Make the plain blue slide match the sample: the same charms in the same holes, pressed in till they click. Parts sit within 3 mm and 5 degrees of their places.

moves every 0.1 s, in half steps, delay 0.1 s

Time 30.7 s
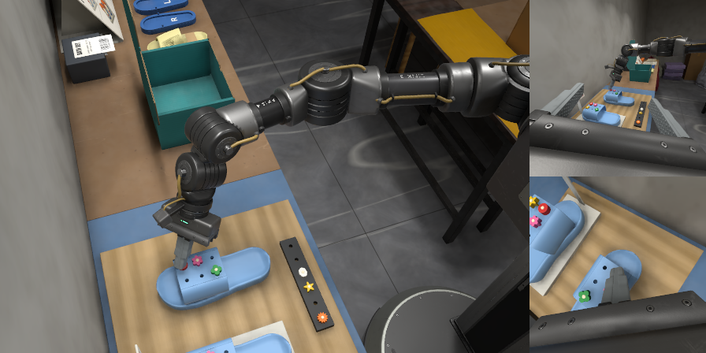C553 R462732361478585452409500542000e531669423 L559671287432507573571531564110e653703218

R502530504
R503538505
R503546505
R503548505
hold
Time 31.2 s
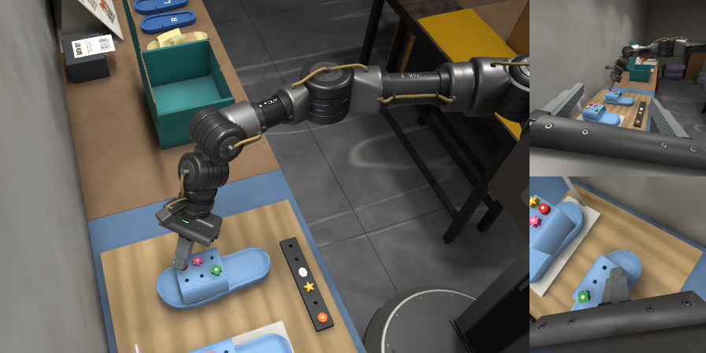C553 R462733361476584450409499542000e531670425 L560671287431507573571531564110e653703218

hold
hold
R502522504
R507498501
R535480497
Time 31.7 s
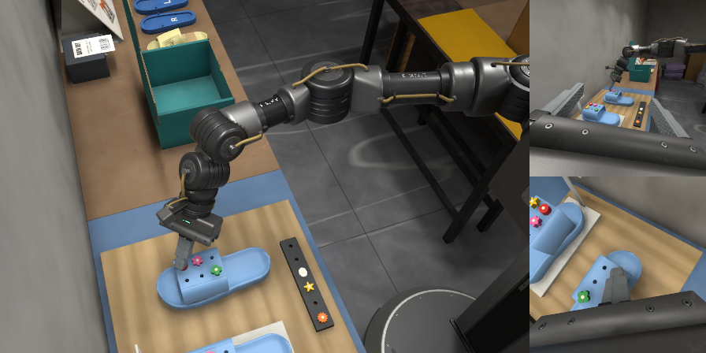C553 R462733361476583450409499542000e531670425 L560671287431507573571531564110e653703218

R571466496501500497511
R604466499
R620482499500500500522
R624496495
R623504493499500498509
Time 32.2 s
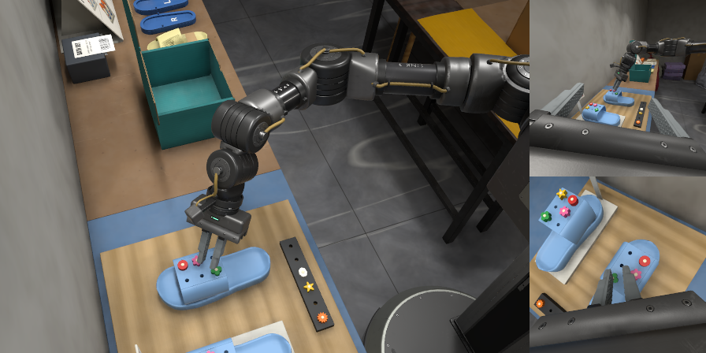C553 R479727360477585452409499542022e533672440 L559671287432507573571531564110e652703218

R622512494499500498500
R623524498
R619542498
R609558496
R599568495
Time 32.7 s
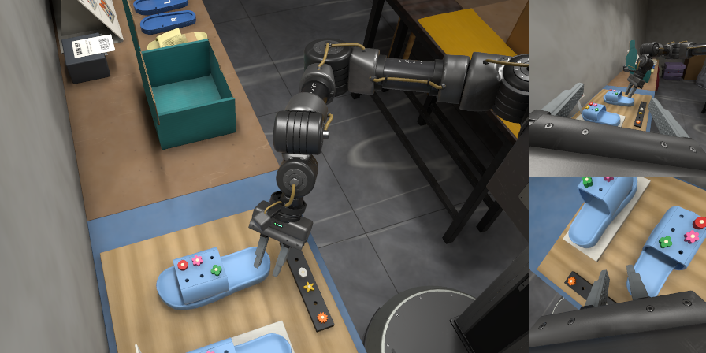C553 R509731359477584452409500542031e536679451 L559671287432507573571531564110e652703218

R588566496
R569552497
R545534499500500500500
R522516499
hold
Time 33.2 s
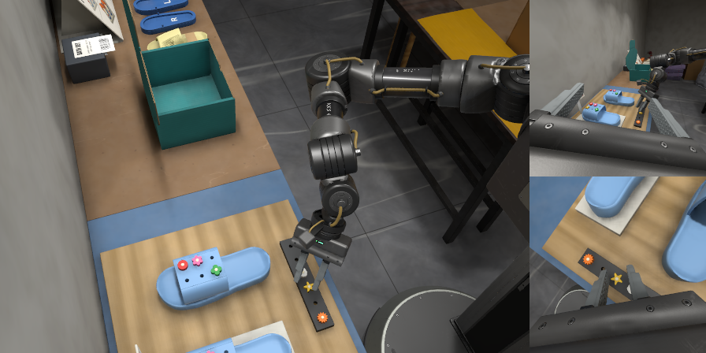C553 R528745358477585452409500542031e539688452 L559671287432507573571531564110e652703218

hold
hold
hold
R500510500
R501522502
R501528502
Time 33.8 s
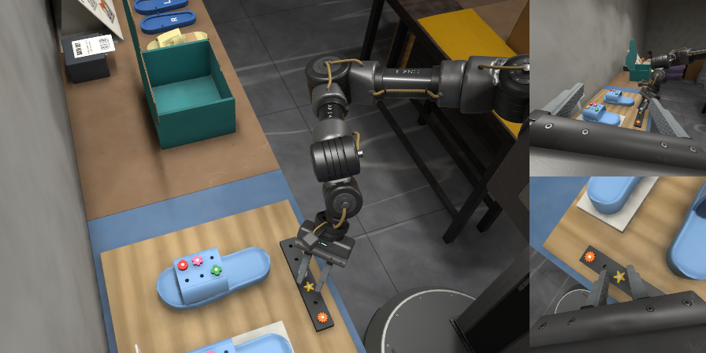C553 R529746358477585452409500542031e539689452 L559671287432507573571531564110e652703218

R501524502
R500516500
R500508500
hold
hold
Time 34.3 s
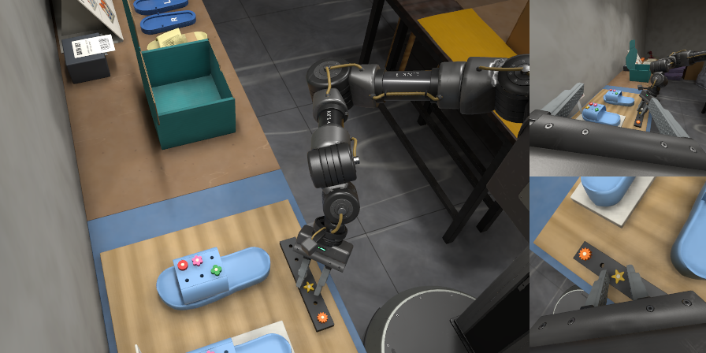C553 R529751358477585452409500542031e540693453 L559671287432507573571531564110e653703218

R500500500500500500469
hold
hold
hold
hold
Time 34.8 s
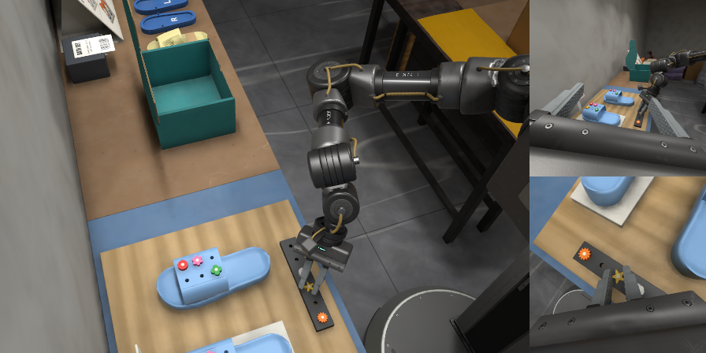C553 R529751358477585452409500542019e540693453 L559671287432507573571531564110e653703218

hold
R500488500
R498472501
R487444500
R470426500
R443422499
R418430499
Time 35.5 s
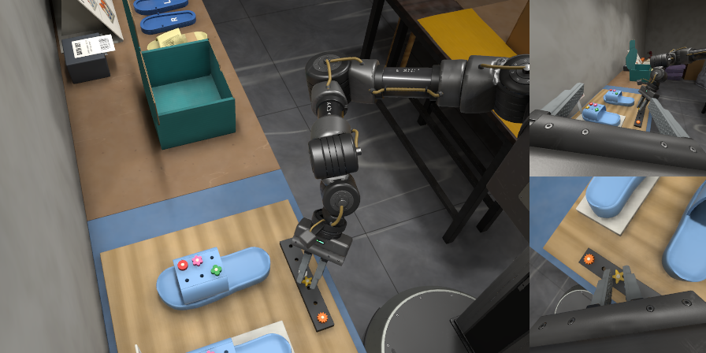C553 R527742358477584451409500542019e538687452 L559671287432507573571531564110e652703218

R399440497
R388448499
R386464499
R382474500
R381488498
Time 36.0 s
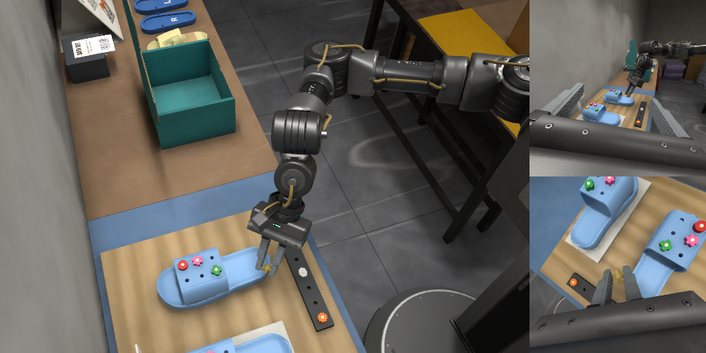C553 R503728358478585452409500542019e535677448 L559671287431507572571531564110e653703218

R381498498
R385508498
R394516500501500502500
R419518500
R445518500
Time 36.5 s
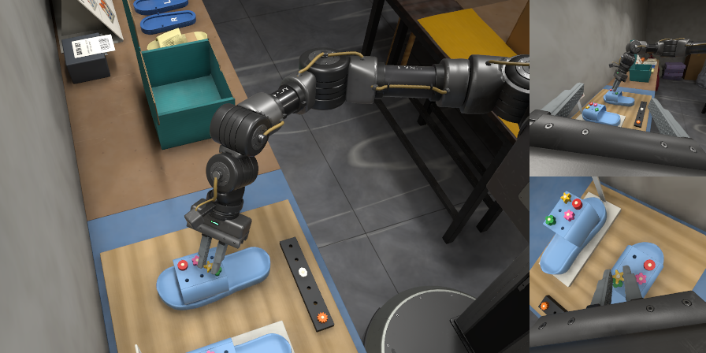C553 R474728357478585451409501542019e532671434 L558671287431507572571531564110e653703218

R472510499
hold
hold
R501502502
hold
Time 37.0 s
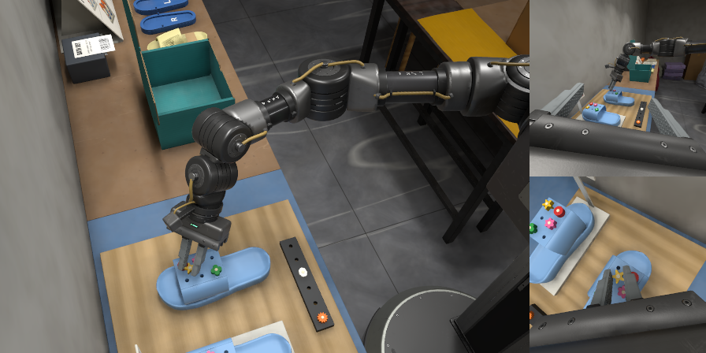C553 R467730357478585452409500542019e531670427 L559671287432507573571531564110e652703218

hold
R498502492
R494502485
R490504478
R491504480
